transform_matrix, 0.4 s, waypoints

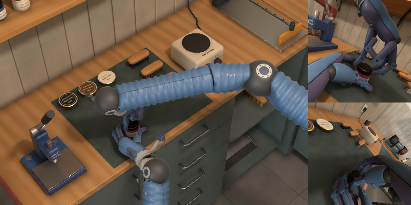R 827 165 63, 0 2 -100, 14 -99 -2, 44, tips 16 19 146, 24 78 143, 6 78 142, -9 36 58. L 825 148 24, 66 -66 -35, -73 -67 -12, 54, tips 15 -8 145, 24 -76 144, 6 -77 144, -9 -36 58. Camera -108 805 1449, 52 -41 -75, -64 -77 -2
right matrix: 0.990 0.139 -0.003 0.827 0.139 -0.990 0.018 0.165 -0.001 -0.018 -1.000 0.063; gripper: 0.044; thumb: 0.016 0.019 0.146; index: 0.024 0.078 0.143; middle: 0.006 0.078 0.142; ring: -0.009 0.036 0.058
left matrix: 0.153 -0.733 0.663 0.825 -0.335 -0.669 -0.663 0.148 0.930 -0.121 -0.348 0.024; gripper: 0.054; thumb: 0.015 -0.008 0.145; index: 0.024 -0.076 0.144; middle: 0.006 -0.077 0.144; ring: -0.009 -0.036 0.058

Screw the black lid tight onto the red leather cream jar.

right matrix: 0.991 0.133 -0.003 0.827 0.133 -0.991 0.017 0.164 -0.001 -0.017 -1.000 0.082; gripper: 0.048; thumb: 0.016 0.017 0.146; index: 0.024 0.080 0.142; middle: 0.006 0.080 0.142
left matrix: 0.155 -0.729 0.666 0.825 -0.334 -0.674 -0.659 0.148 0.930 -0.120 -0.348 0.024; gripper: 0.056; thumb: 0.015 -0.006 0.145; index: 0.024 -0.078 0.143; middle: 0.007 -0.079 0.143
